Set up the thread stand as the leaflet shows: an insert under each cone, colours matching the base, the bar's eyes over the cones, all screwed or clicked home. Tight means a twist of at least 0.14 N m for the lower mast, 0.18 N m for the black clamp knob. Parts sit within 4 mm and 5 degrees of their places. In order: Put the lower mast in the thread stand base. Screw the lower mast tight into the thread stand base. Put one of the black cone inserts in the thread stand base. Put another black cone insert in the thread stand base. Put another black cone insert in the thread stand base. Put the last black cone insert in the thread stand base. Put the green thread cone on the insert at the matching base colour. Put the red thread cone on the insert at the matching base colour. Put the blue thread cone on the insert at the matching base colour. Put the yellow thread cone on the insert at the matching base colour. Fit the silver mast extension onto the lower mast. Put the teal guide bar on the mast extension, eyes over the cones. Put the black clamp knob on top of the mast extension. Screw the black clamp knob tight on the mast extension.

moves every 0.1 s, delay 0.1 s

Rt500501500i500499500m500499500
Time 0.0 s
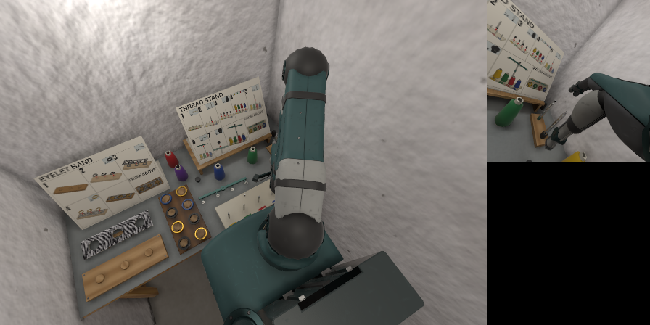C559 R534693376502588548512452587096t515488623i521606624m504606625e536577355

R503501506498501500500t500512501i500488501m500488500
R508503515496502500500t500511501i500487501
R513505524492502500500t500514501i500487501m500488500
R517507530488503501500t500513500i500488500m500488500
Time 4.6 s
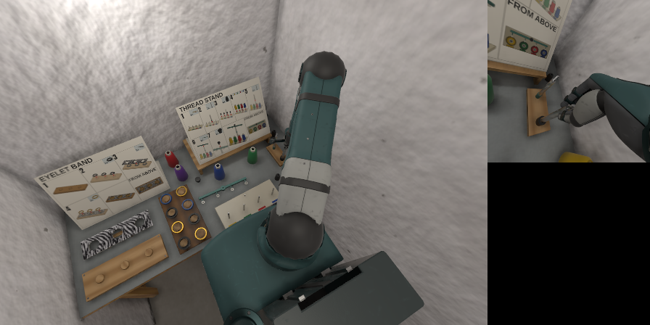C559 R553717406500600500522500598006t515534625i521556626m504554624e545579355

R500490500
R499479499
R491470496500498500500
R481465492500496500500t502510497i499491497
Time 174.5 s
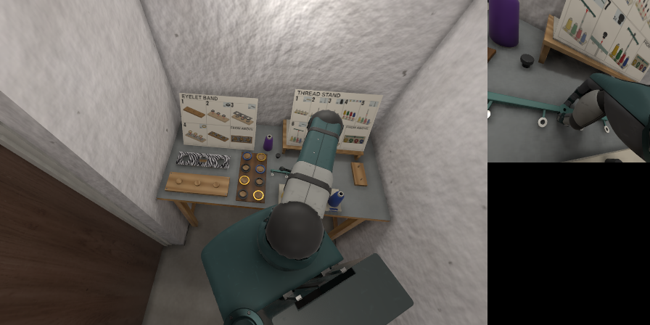C559 R571764392488599508556500583008t515530624i515561625m506544568e561624356

R500494500
R500484500
R501472500m500500497
R502461501
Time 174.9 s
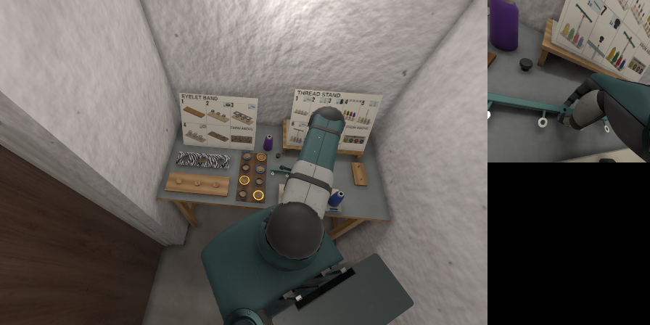C559 R571759392488599508556500583008t515530624i515561625m506544566e562621356

R503454502
R504450503m500501498
R507449503500501500500
R510450502500502500500
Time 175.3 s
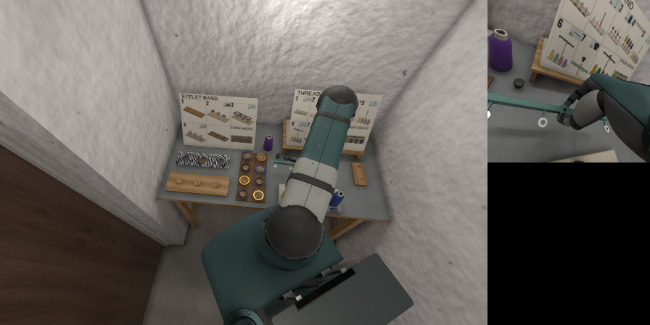C559 R574736393489599508557499582008t515530624i515561625m506545563e562597354

R513451500499503500500
R516452498499503500500
R517453493500504500500
R518453488500505500500
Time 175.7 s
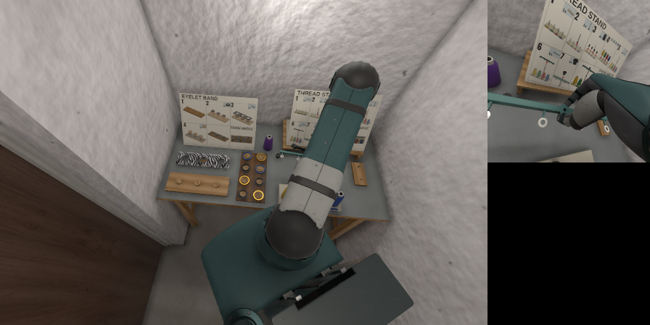C559 R580715392489599509561499579008t515530624i515561625m506545563e563577347

R517455481499506500500
R515458475499506500500
R512461471500506500500
R508465468500506500500
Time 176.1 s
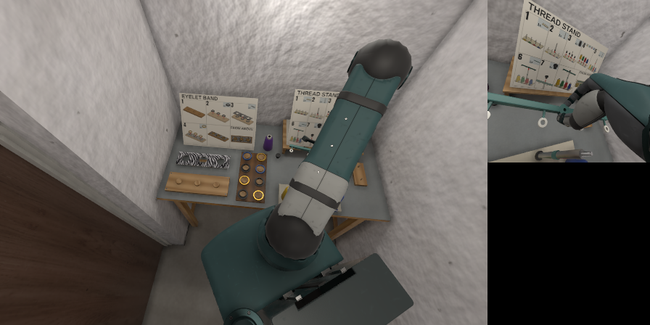C559 R586696382490599510568500574008t515530624i515561625m507545563e563559335

R504472468499505500500
R501480470499504500500
R500489475499503500500
R499498482500502500500
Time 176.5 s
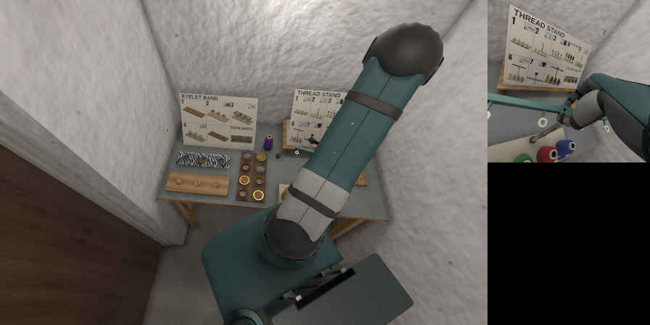C559 R587687370491599510572500569008t515530624i515561625m507545563e562549325

R499503489500502500500
hold
hold
hold
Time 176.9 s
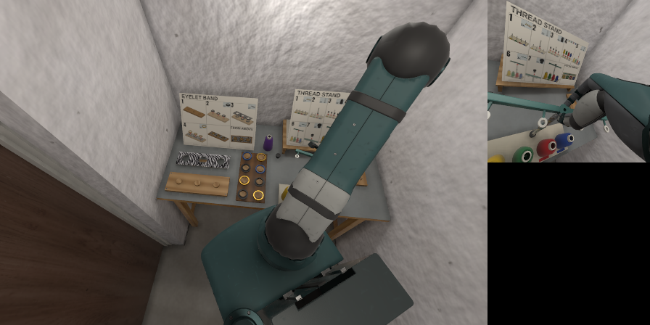C559 R587687367491599510573500568008t515530624i515561625m506545563e562550324

R501504501
R501509501500501501500
R501510501
R500507500
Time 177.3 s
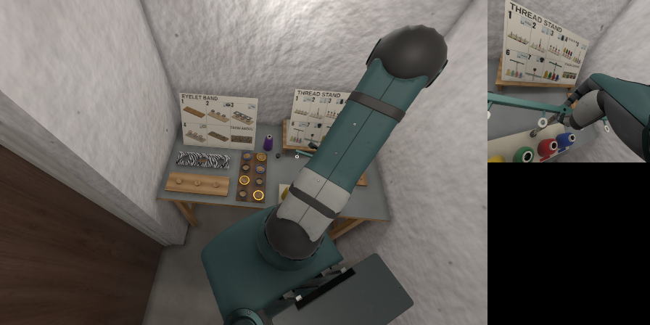C559 R587690367490599510574500567008t515530624i515561625m507545563e564552326

R500504499
hold
hold
hold
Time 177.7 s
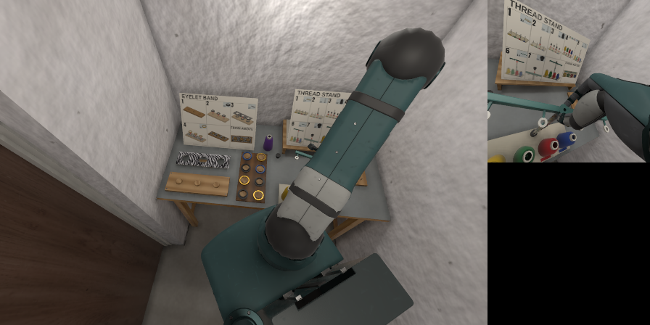C559 R587691367490599510574500567008t515530624i515561625m507545563e564553327

R500505500
R500509500
R500510501
R500509500
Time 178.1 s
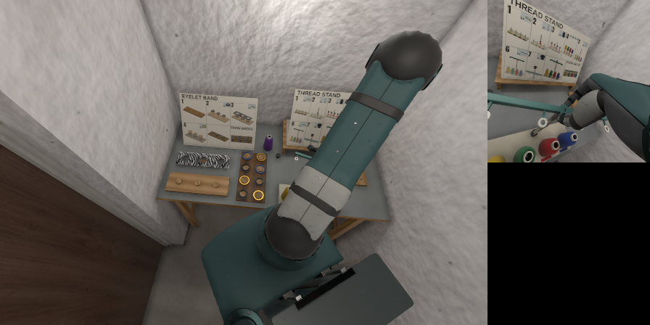C559 R587694367490599510574500567008t515530624i515561625m507545563e566556329

hold
hold
R500500500
hold
Rt502516496i502487496
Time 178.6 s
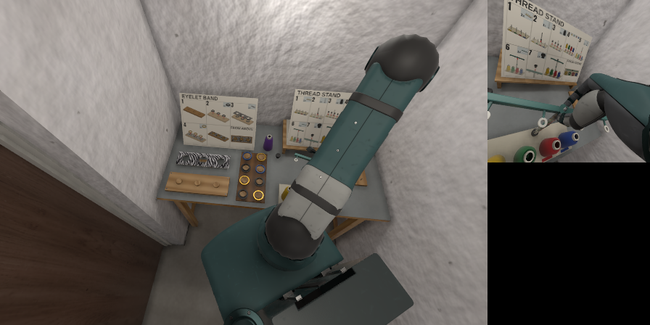C559 R587696367490599510574500567008t515530624i515561625m507545563e567557330

R500499500499497498500t502514496i502488497
R499499501498494497500t502512497i502490497
R499500501496491496500t501511497
R499500501494488494500t501510497
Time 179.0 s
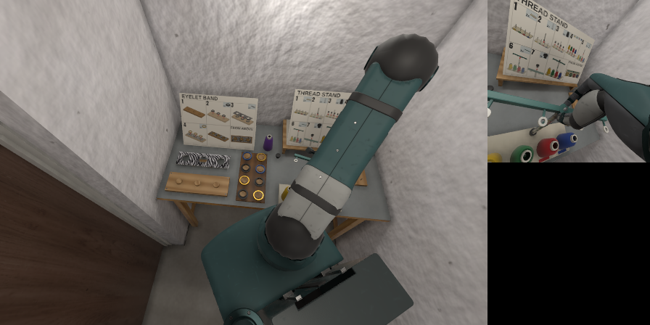C559 R587696367493600506568500573008t516530624i516562626m506545562e566557330

R499500502494486493500i501490497
R498500502494485492500i501491498
R498500501494485491500t501509498
R498500501495485491500t500509498
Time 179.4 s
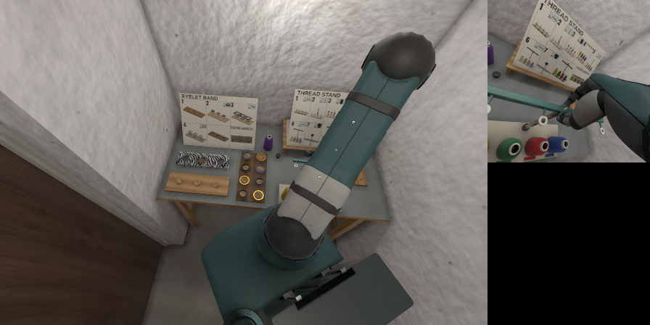C559 R587696367505600497551500586008t516530624i516562626m506545562e565556330

R498500501495485491500
R497500501496485491500
R498500500497486491500
R498501500497487491500
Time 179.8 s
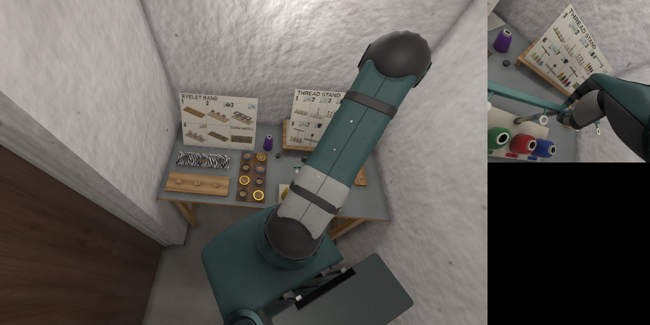C559 R587696368521598494531500595009t516530624i516562626m507545562e564556331

R498501500498490493500
R499500500498492494500
R499501500499494495500
R499501500500496497500
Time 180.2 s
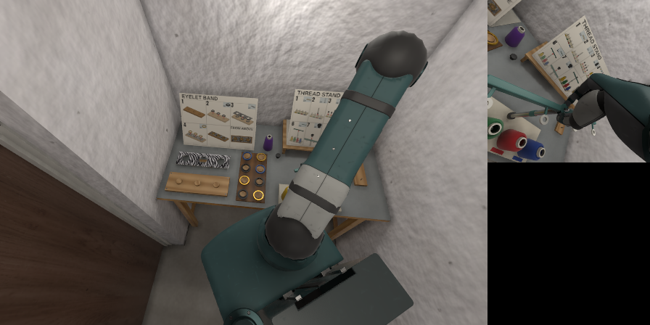C559 R586696368531595495518500598009t516530624i516562626m507545562e563557333

hold
hold
R500500500500500500500t500506498i501493498
Rt500502499i500498499
Rt500499500i500501500
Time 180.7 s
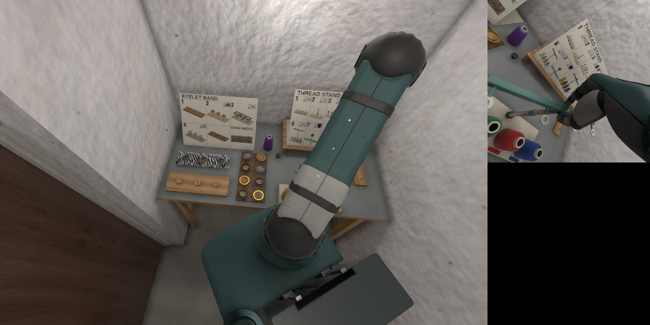C559 R586696368532595495517500599009t516530624i516562626m507545562e563557333

Rt500497500i500503500
R501500500t500495500i500505500
Rt500491500i500510499m500499505
Rt500495500i500507499m500499506
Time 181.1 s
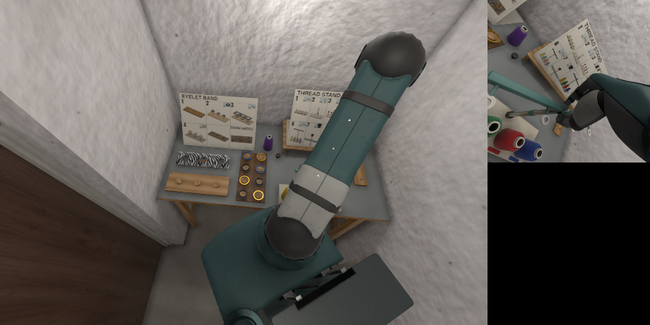C559 R586696368532595495517500599015t515526624i516566626m506545563e563557333

Rm500500506
Rm500500506
Rt500501500i500499500m500500506
hold
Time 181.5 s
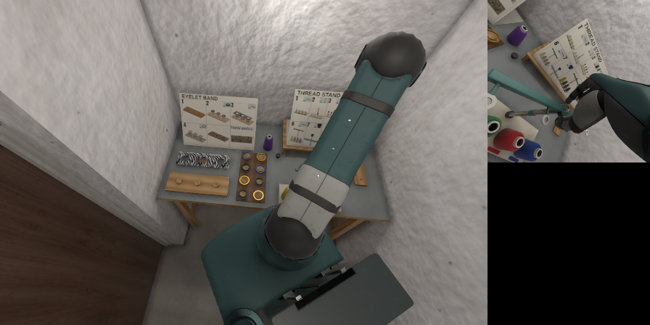C559 R586696368532595495517500599021t515522624i516572625m506544570e563557333

hold
Rm500500501
hold
R498494500500499500500
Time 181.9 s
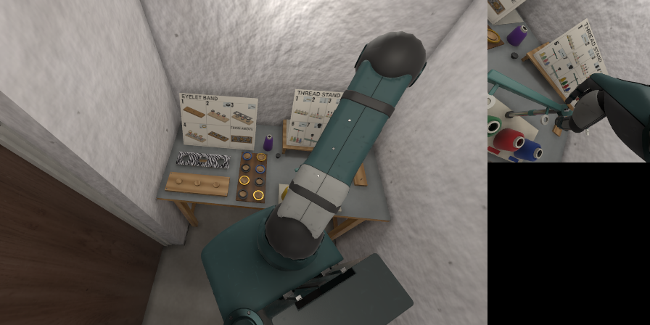C559 R586696368532595495517500599020t516522624i516571625m507544574e563557333

R494484501500498500500
R492478501500498500500
R492478500500498500500
R495484501
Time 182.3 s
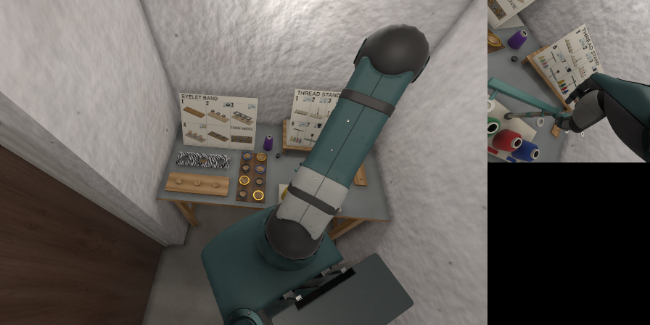C559 R584689368532595496514500599020t516522624i516571625m507544574e558550328

R498493501
hold
hold
hold
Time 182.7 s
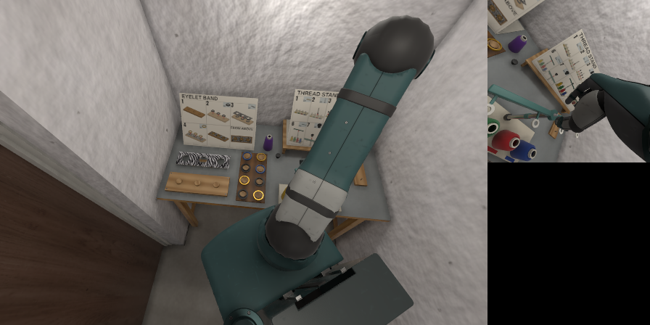C559 R583686368532595496514500599020t516522624i516571625m507544574e557549326

Rt500499500i499502501m500500501
Rt499492501i500510502m499499510
Rt499480502i501518502m498514535
Rt500471500i502528499m496544548
Rt500473497i504522498m498559539
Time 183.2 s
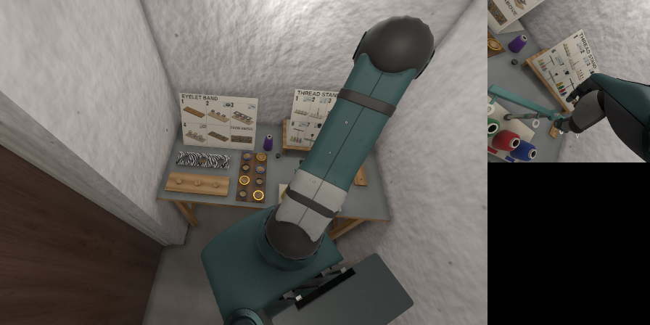C559 R583686368532595496514500599041t515510626i516585627m505547597e557549326

Ri505516497m500544518
Rt500492498m501524501
Rm501511499
hold
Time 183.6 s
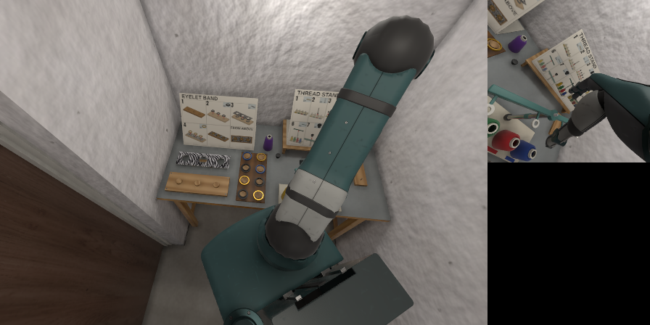C559 R583686368532595496514500599096t515488623i521605624m504600625e557549326

hold
hold
R491499507501497500500t500511501i500488501m500488500
R481499515502494499500
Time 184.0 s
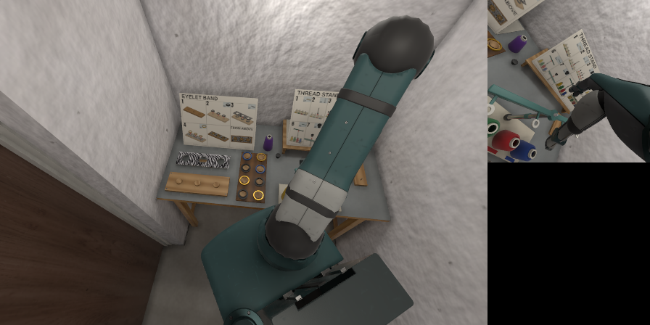C559 R583686368532595496513500599096t515488623i521605624m504606625e556549327

R474503524506493498500t500515501i500487500m500488500
R470509531511492497500t500512500i500489500m500488500
R471513533515492496500t500513500i500488500m500488500
R474516533517493496500t500513500i500488500m500488500
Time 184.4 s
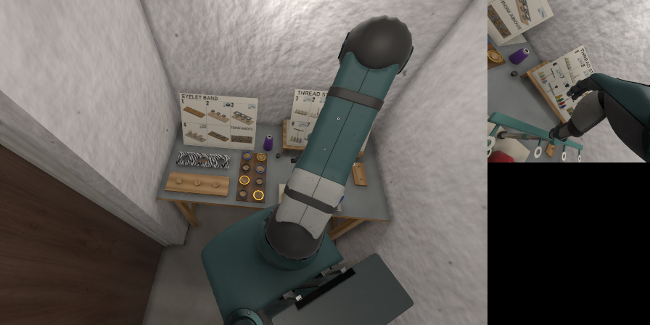C559 R572688380535593511502488599068t515505624i521588625m504589625e552556337

R476519533517494498500t500512500i500488500m500488500
R475521534517494499500t501500500i500499500m499500500
R474524536514494500500t500503500i500497500m500499500
R473527537510494502500t500502500i500497500m500495500
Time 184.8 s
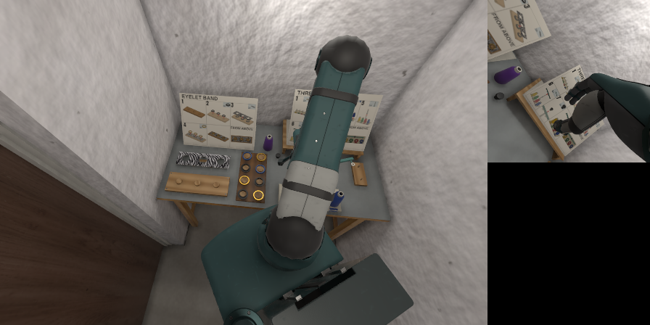C559 R562696395536586535493465593049t515515624i521578625m504579625e548573351

R474531536507495504500i500495500m500495500
R476534534505496504500t500504500m500495500
R480539530501497505500t500503500i500498500m500500499
R483542526496498506500t500507499i500495499m500498499
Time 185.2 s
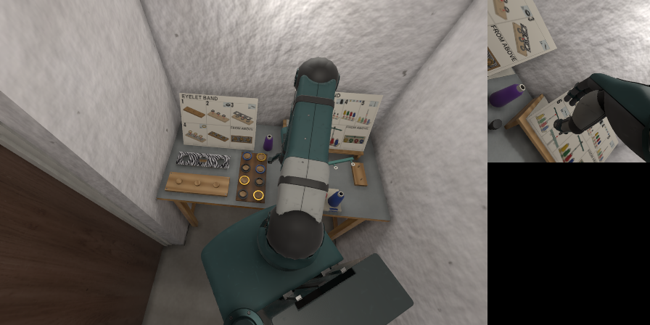C559 R551710410529585545488457589041t515518624i521573625m504575625e542591359

R488541521490499506500t500501500i500499500m500499500
R493538516485500506500t500504499i500497499m500497500
R498535511483501506500t500498501i500503501m500500501
R500532509483502505500t500499500i500502500
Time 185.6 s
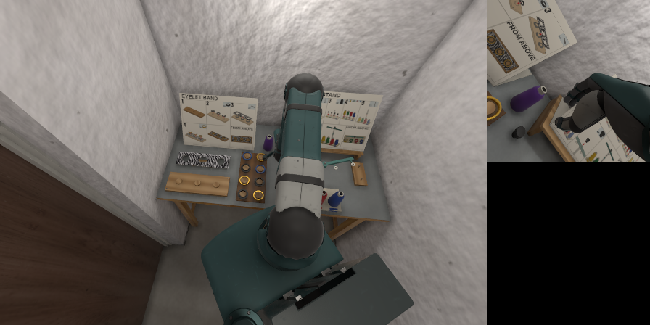C559 R547728418521593530491471595034t515522624i521570625m504573625e540600362

R501531507484502505500
R502530505485502504500i500501500
R503529504488502503500
R503526502492502502500
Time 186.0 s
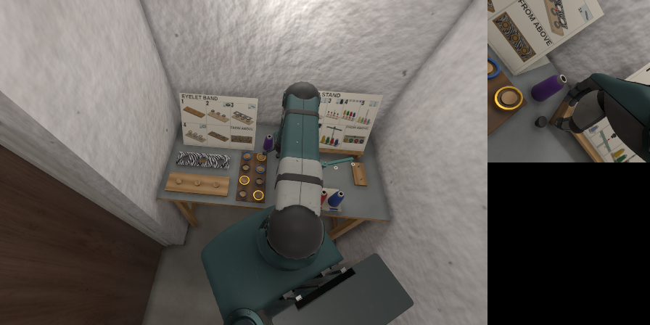C559 R547741420516598509495492600037t515521624i521573625m504574625e540606362

R503520501495501501500
R502514500498501501500
R501507500
hold
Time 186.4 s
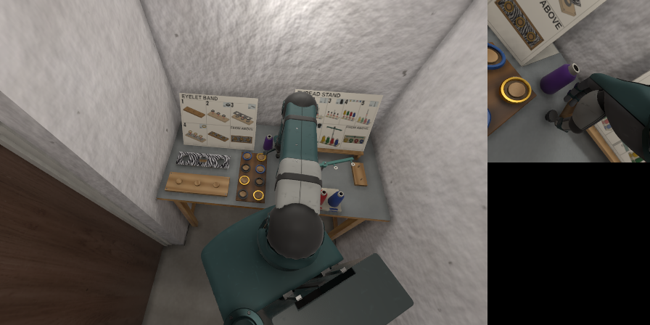C559 R549750420514599500497500600037t515521624i521573625m504574625e541615362

hold
hold
R500508500
R501516500
R502520500
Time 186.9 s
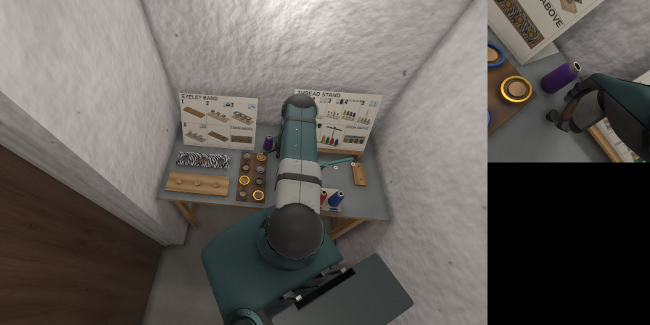C559 R549753420514599500497500600038t515521624i521573625m504574625e541618362

R502521500
R502517499500501500500
R502511499
R501505500
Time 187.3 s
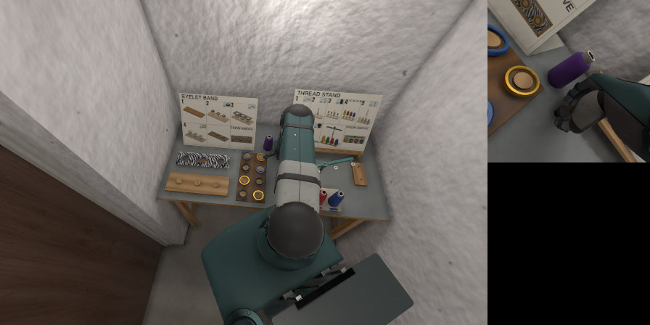C559 R549760420514599500498500600038t515521624i521573625m504574625e542625361

hold
hold
Rt500504500i500495500m500495500
hold
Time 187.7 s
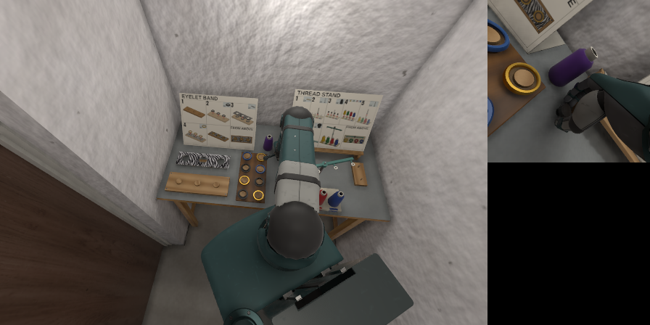C559 R550761420514599500498500600036t515521624i521573625m504573625e542626361

Rt500504500i500495500m500495500
Rt500504500i500495500m500495500
Ri500495500m500495500
Rt500503500i500495500m500495500
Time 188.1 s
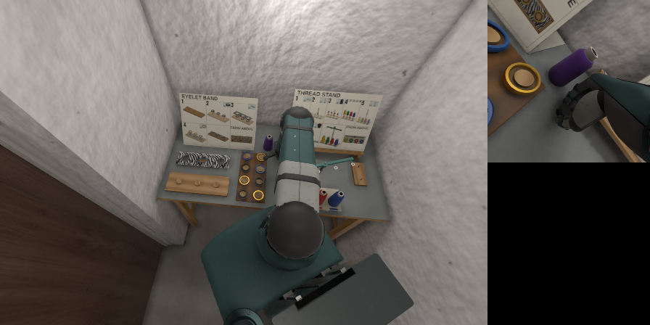C559 R550761420514599500498500600025t515526624i521566626m504566626e542626361

Rt500504500i500494500m500494500
Rt500499500i500500499m500494500
Rt500502499i500498499m500499499
Rt500508498i500495498m500499498
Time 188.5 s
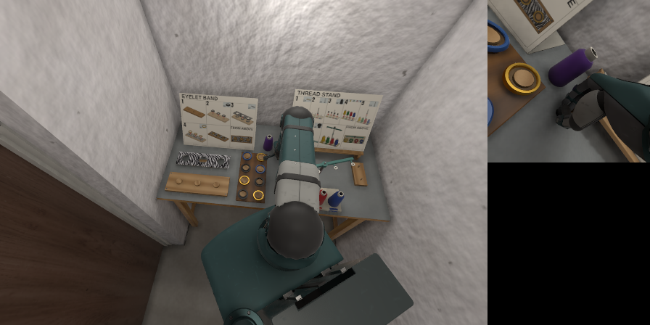C559 R550761420514599500498500600023t515525624i521564625m504562626e542626361

Rt501512497i500493498
Rt501510498i500494499m500498499
Rm500497499
hold
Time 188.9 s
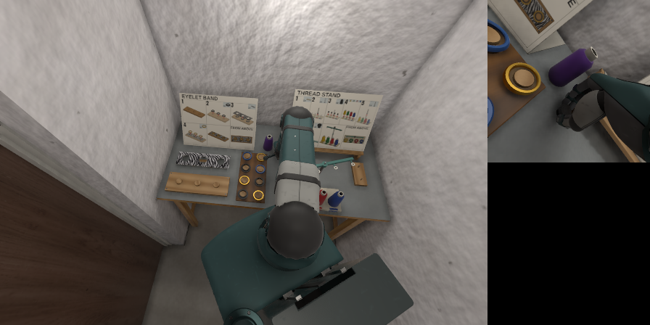C559 R550761420514599500498500600021t515527624i522563625m504563625e542626361

Ri499493498
hold
hold
R499490497
R497478492
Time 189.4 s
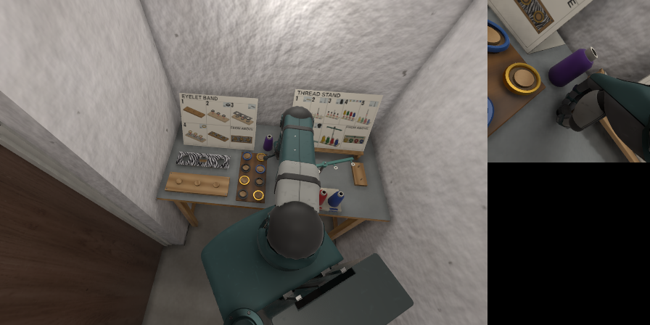C559 R550760419514599500498500600021t515527624i521563625m504563625e542624361

R494468482502499500500t501510498
R491463472503499499500t501511498i500492498
R492459467503499499500t501512497m500497499
R495456467504500499500t501513497i500491497m500496499
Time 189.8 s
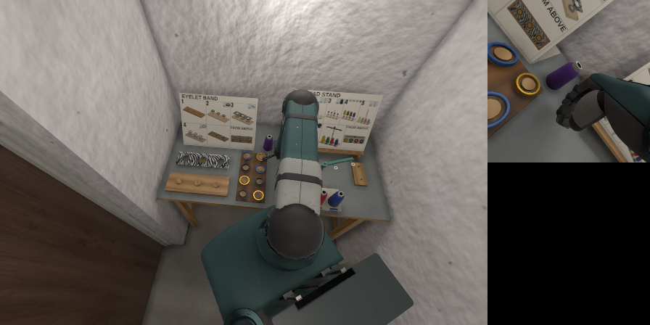C559 R547744409515599504497496600020t515527624i521563625m504563625e541606362

R500454469504501499500i499491497
R504454470503502500500
R508453472502503500500
R512453474501504500500
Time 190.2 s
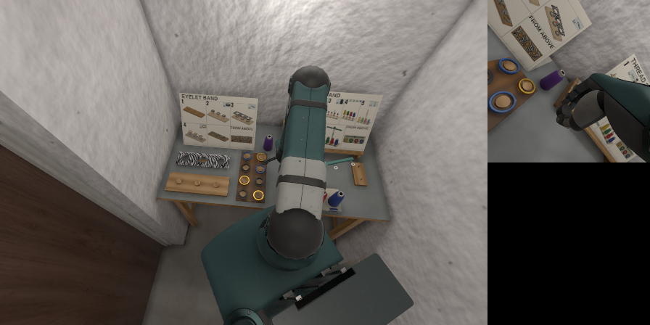C559 R548724396516598510500490600020t515527624i521562625m504562625e542586358

R517453475499505500500
R521454476499506500500
R525456477499508500500
R529458476498509501500
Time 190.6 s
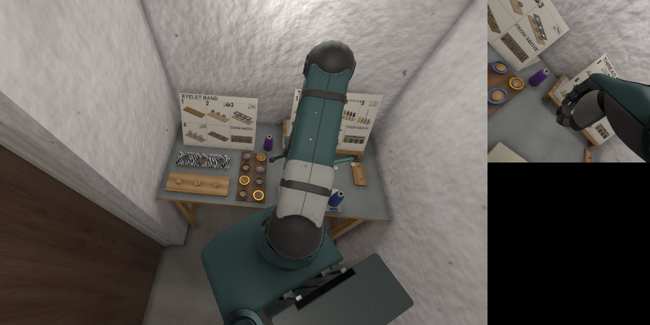C559 R556704386516598508509490599020t515527624i521562625m504562625e547566347

R533462475497510501500
R536465475496511501500
R539470474495512501500
R541476475495512502500
